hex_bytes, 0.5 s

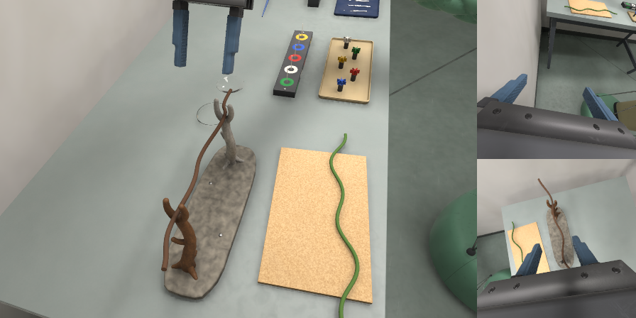R -66 259 406, -18 87 -46, -95 -4 30, 61. L 700 408 -127, -67 67 32, 44 2 90, 110. Camera 582, -5 76 65, 100 7 0

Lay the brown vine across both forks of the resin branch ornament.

8067ED7F180080080072F7FE8037FB800800800000
